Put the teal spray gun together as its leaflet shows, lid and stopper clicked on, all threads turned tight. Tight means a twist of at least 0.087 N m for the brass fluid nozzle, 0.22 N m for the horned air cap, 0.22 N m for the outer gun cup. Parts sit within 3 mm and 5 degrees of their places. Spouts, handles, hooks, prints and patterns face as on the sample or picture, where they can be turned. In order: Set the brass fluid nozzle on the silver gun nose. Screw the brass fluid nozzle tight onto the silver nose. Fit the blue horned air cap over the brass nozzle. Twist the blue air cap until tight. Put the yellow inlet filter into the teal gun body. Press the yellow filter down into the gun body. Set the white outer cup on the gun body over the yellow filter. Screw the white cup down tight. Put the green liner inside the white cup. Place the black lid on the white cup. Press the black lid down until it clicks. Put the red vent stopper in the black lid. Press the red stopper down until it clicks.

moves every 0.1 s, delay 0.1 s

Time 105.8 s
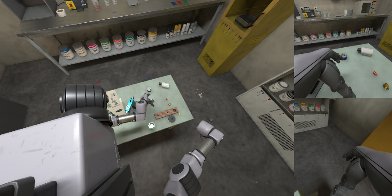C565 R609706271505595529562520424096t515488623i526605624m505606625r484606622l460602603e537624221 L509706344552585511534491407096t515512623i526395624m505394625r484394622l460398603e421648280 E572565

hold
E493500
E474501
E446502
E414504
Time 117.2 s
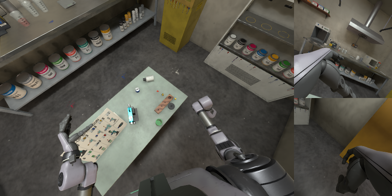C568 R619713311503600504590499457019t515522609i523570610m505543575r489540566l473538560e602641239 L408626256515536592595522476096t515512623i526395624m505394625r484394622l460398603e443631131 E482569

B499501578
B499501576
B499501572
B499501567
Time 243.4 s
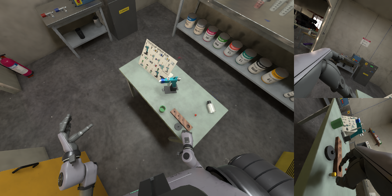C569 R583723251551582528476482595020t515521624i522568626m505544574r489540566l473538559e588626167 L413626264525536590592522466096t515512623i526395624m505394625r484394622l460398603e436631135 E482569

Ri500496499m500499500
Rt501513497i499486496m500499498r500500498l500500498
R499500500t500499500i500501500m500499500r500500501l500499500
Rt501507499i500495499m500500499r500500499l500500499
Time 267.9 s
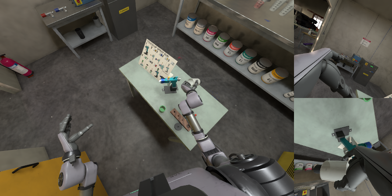C569 R577659347556513582433565536036t515511624i523579626m505545563r488543556l472540551e583649223 L413626264525536590592522466096t515512623i526395624m505394625r484394622l460398603e437631135 E482569

R462475520503507533500
R462475521502506533500
R461476522500505533500
R460477523498504533500
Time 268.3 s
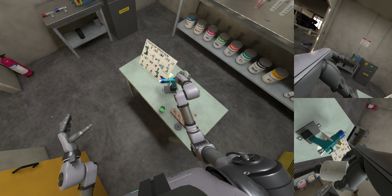C569 R560649356550540577414524544036t515511624i523579626m505545563r488543556l472540551e571651235 L413626264525536590592522466096t515512623i526395624m505394625r484394622l460398603e437631135 E482569

R462480522495503532500
R465486520493503530500
R473497517490503525500
R483508512489502519500
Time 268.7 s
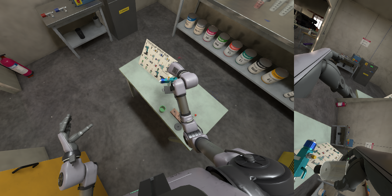C569 R546646363534564569412496547036t515511624i523579626m505545563r488543556l472540551e563648248 L413626264525536590592522466096t515512623i526395624m505394625r484394622l460398603e437631135 E482569

R493511505493501511500
R498510501
hold
R500502500
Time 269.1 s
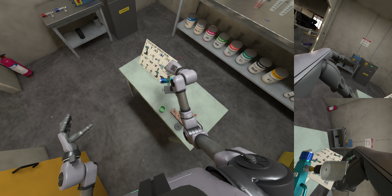C569 R544650364528571565413490549036t515511624i523579626m505545563r488543556l472540551e564647250 L413626264525536590592522466096t515512623i526395624m505394625r484394622l460398603e436631135 E482569

hold
hold
R501502500499500500500
R501505499498500500500
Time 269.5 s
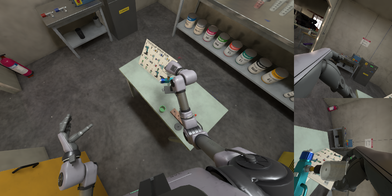C569 R544650364528571564413490549036t515511624i523579626m505545563r488543556l472540551e564647250 L413626264525536590592522466096t515512623i526395624m505394625r484394622l460398603e436631135 E482569

R501507499
R500509499
R500508500
R500506500
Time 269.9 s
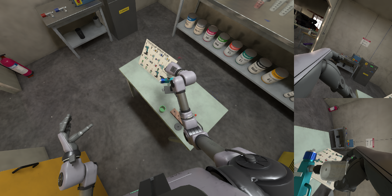C569 R544654364528572564413491549036t515511624i523579626m505545563r488543556l472540551e565648249 L413626264525536590592522466096t515512623i526395624m505394625r484394622l460398603e436631135 E482569

hold
R500501500
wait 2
R500501500
hold
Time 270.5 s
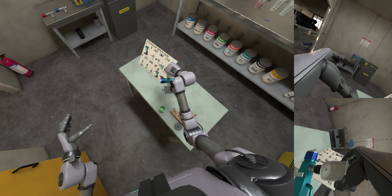C569 R544655364528572564413491549036t515511624i523579626m505545563r488543556l472540551e565648249 L413626264525536590592522466096t515512623i526395624m505394625r484394622l460398603e436631135 E482569

R500503500
R500504500
R500505500
R500507500
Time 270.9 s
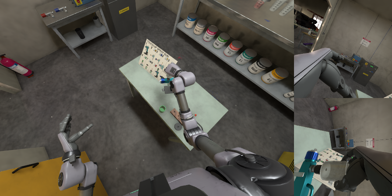C569 R544656364528572564413491549036t515511624i523579626m505545563r488543556l472540551e565648249 L413626264525536590592522466096t515512623i526395624m505394625r484394622l460398603e436631135 E482569

R500508499
R500508498
R500508498
hold
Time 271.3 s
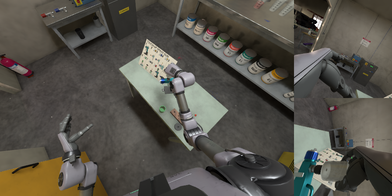C569 R544656364528571564413490548035t512511624i523579626m505545563r488543556l472540551e565648248 L413626265525536590592522466096t515512623i526395624m505394625r484394622l460398603e436631135 E482569

hold
R500505498499500500500
R500502498500500500500t507522497
R500500498501500500500
R500498498502500500500
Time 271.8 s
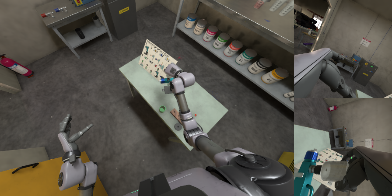C569 R544656364528571565413489548036t515511624i523579626m505545563r488543556l472540551e565648248 L413626264525536590592522466096t515512623i526395624m505394625r484394622l460398603e436631135 E482569

hold
hold
hold
hold
R500499501499500500500
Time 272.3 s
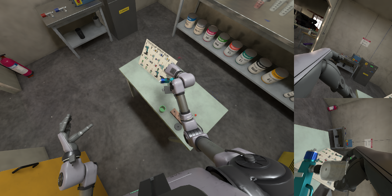C569 R544655364528570566413489548036t516511624i523579626m505545563r488543556l472540551e565648247 L413626264525536590592522466096t515512623i526395624m505394625r484394622l460398603e436631135 E482569

R500498503497500500500
R500500502
R500503501
R500504499
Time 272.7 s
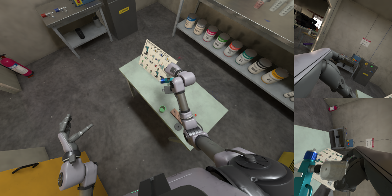C569 R544656364528572564413490549036t516511624i523579626m505545563r488543556l472540551e565648249 L413626264525536590592522466096t515512623i526395624m505394625r484394622l460398603e436631135 E482569

R501502500
hold
R500502500
hold
R499502499
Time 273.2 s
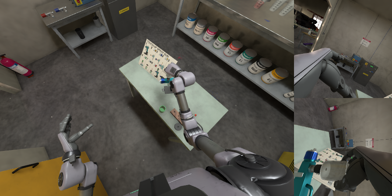C569 R544656365528572564413490549036t515511624i523579626m505545563r488543556l472540551e565648249 L413626264525536590592522466096t515512623i526395624m505394625r484394622l460398603e436631135 E482569

hold
R500502498
R501502499
hold
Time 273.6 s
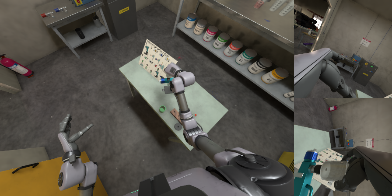C569 R544656364528572564413490549036t515511624i523579626m505545563r488543556l472540551e564648249 L413626264525536590592522466096t515512623i526395624m505394625r484394622l460398603e436631135 E482569

hold
hold
R500504500
R500507500
R500508499
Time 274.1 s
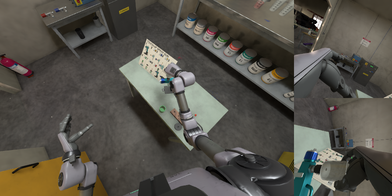C569 R544656365528571564413490549036t514511624i523579626m505545563r488543556l472540551e564648249 L413626265525536590592522466096t515512623i526395624m505394625r484394622l460398603e436631135 E482569

R501509498
hold
R501508498
hold
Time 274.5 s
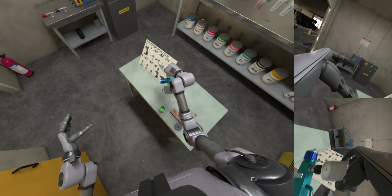C569 R544656365528571565413490548035t513512624i523579626m505545563r488543556l472540551e564648248 L413626265525536590592522466096t515512623i526395624m505394625r484394622l460398603e436631135 E482569

hold
R501505497500500500500
R501502497501500500500
R501500497502500500500
R501498498502500500500
hold
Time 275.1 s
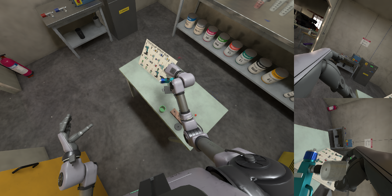C569 R544656364528570566413488548036t515511624i523579626m505545563r488543556l472540551e565649247 L413626264525536590592522466096t515512623i526395624m505394625r484394622l460398603e436631135 E482569

R500499500
hold
hold
R500499501499500500500
R500499501498500499500
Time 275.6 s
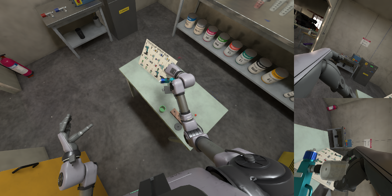C569 R544655364528569566413488548036t516511624i523579626m505545563r488543556l472540551e565648247 L413626264525536590592522466096t515512623i526395624m505394625r484394622l460398603e436631135 E482569

R500499501498500499500
hold
hold
hold
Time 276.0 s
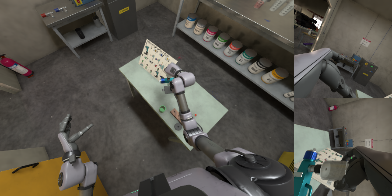C569 R544655364528571565413490548036t516511624i523579626m505545563r488543556l472540551e564648248 L413626264525536590592522466096t515512623i526395624m505394625r484394622l460398603e436631135 E482569

R500500501498500499500
R500500501497500499500
R500501501
R500503500
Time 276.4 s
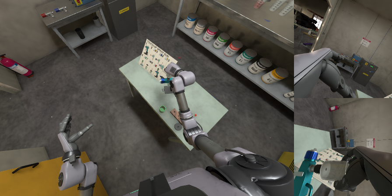C569 R544655364529572563413492549036t516511624i523579626m505545563r488543556l472540551e564648249 L413626264525536590592522466096t515512623i526395624m505394625r484394622l460398603e436631135 E482569

R500503499
Rt502522497i498477495
R501500500
R501500501
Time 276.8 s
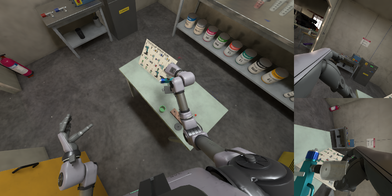C569 R545656364529572563413492549036t516511624i523579626m505545563r488543556l472540551e564648249 L413626264525536590592522466096t515512623i526395624m505394625r484394622l460398603e436631135 E482569

hold
R500500501
R499499501
R498499501
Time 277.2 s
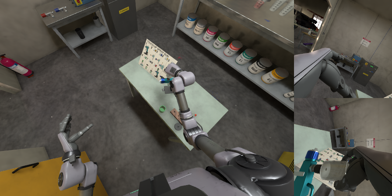C569 R545656365529572563413492549036t515511624i523579626m505545563r488543556l472540551e564648249 L413626264525536590592522466096t515512623i526395624m505394625r484394622l460398603e436631135 E482569

R498500499
hold
R500500498
R501500499
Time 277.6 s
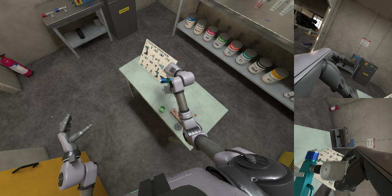C569 R544656364529572563413492549036t515511624i523579626m505545563r488543556l472540551e564648249 L413626264525536590592522466096t515512623i526395624m505394625r484394622l460398603e436631135 E482569

hold
R502500500
hold
R501500501
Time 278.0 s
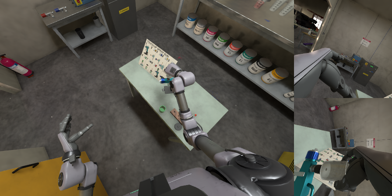C569 R545656364529572563413492549036t516511624i523579626m505545563r488543556l472540551e564648249 L413626264525536590592522466096t515512623i526395624m505394625r484394622l460398603e436631135 E482569

hold
R499500501
R499502500
R500505500
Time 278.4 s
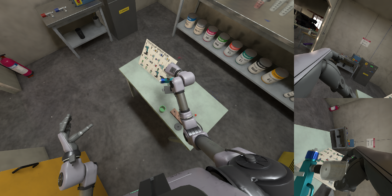C569 R544657364529572563413492549036t515511624i523579626m505545563r488543556l472540551e564648249 L413626264525536590592522466096t515512623i526395624m505394625r484394622l460398603e436631135 E482569

R500505500
R500504500
R500502500
hold
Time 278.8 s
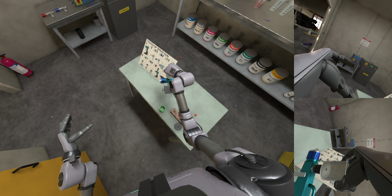C569 R544658364529572563413492549036t515511624i523579626m505545563r488543556l472540551e564648249 L413626264525536590592522466096t515512623i526395624m505394625r484394622l460398603e436631135 E482569

hold
R500502501499512499500t501520498i498480496
R499502502499526499500t501519498i498482497
R498503503499536500500t501517498
R499502503500541500500i498483497
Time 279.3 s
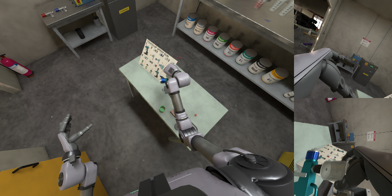C569 R545658364543573553428492569036t514511624i523579625m505545563r488543556l472540551e550647248 L413626264525536590592522466096t515512623i526395624m505394625r484394622l460398603e437631135 E482569

R499503504500547499500t502516499
R499503505499551498500i499484498
R500502504499551498500t503516499i499485498
R501502504500550499500i499486498
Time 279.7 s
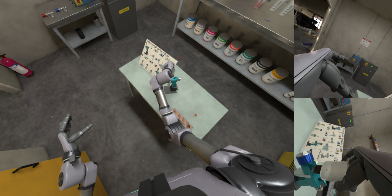C569 R545658365568573511491493599037t514509624i523578625m505545563r488543556l472540551e534638262 L413626264525536590592522466096t515512623i526395624m505394625r484394622l460398603e437632135 E482569

R501502503500545499500i499487498
R501502502500538499500
R502501501500527499500
R501501500499515500500
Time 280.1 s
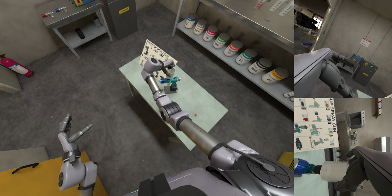C569 R545658364563572471549492587037t513509624i523578625m505545563r488543556l472540551e529619282 L413626264525536590592522466096t515512623i526395624m505394625r484394622l460398603e437631135 E482569

hold
hold
Rt503514499i499489498
Rt501506500i499495500
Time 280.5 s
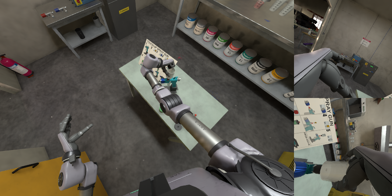C569 R545658364560572466556492582039t514508624i523580625m505545563r488543556l472540551e528616284 L413626264525536590592522466096t515512623i526395624m505394625r484394622l460398603e436631135 E482569

Rt500499500i500499500
Ri500501500
Rt500499500
Rt500499500
Rt500498500i500502500
Rt501495500i501507500m500499502r500499502l500499502
Rt501495500i501510500m500499506r500499505l500499504
Rt501497500i501507500m500498507r500499505l500499504
Rt501500500m500500508r500499505l500499505
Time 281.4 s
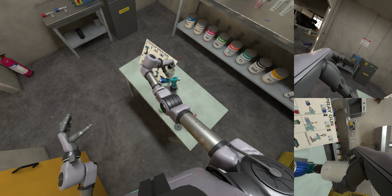C569 R545658364560572465556493582048t514503624i524589625m505543567r488542559l473539554e528616284 L413626264525536590592522466096t515512623i526395624m505394625r484394622l460398603e436631135 E482569

Rm500501507r500499505l500499504
Rr500499504l500499504
Rm500500501r500499503
hold
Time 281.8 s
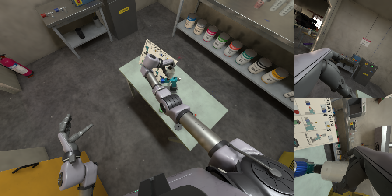C569 R545658364560572465556493582048t515503624i524590625m505543574r489540566l473538559e528616284 L413626264525536590592522466096t515512623i526395624m505394625r484394622l460398603e436631135 E482569

hold
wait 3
R500500500501492503500
R500499499503482506500
R501499496503472508500
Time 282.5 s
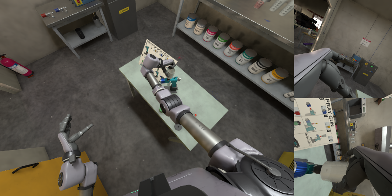C569 R545658365560574472549493587048t515503624i524590625m505543574r489540566l473538560e530624278 L413626265525536590592522466096t515512623i526395624m505394625r484394622l460398603e436631135 E482569

R501498496502466509500
R502498496502462511500
R503497497500457513500
R504496498498454514500
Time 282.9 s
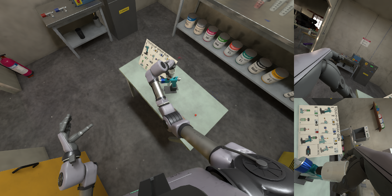C569 R545658364554584505499495600048t515503624i524590625m505543574r489540566l473538560e539640261 L413626264525536590591522466096t515512623i526395624m505394625r484394622l460398603e436631135 E482569

R503495500496454513500
R502496500494454512500
R501496500491455511500
R501496501489455510500
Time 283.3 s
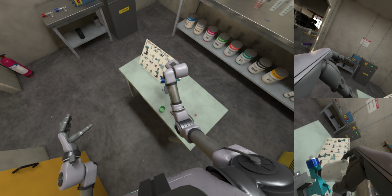C569 R545657364526593527436496577048t515503624i524590625m505543574r489540566l473538560e563642262 L413626264525536590591522466096t515512623i526395624m505394625r484394622l460398603e436631135 E482569

R502497503487455508500
R502498503485454506500
R502496503485455503500
R501496503486457501500
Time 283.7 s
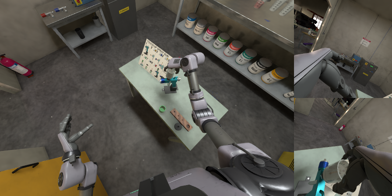C569 R544657365502599517402498519048t515503624i524590625m505543574r489540566l473538560e574628281 L413626264525536590592522466096t515512623i526395624m505394625r484394622l460398603e436631135 E482569

R500496502488462500500
R499496502490470499500
R499498500494481498500
R499498499498492499500
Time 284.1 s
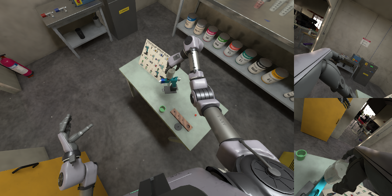C569 R544656365497600500405498468048t515503624i524590625m505543574r489540566l473538560e564609297 L413626264525536590592522466096t515512623i526395624m505394625r484394622l460398603e437631135 E482569

R500500499499498499500
hold
hold
hold
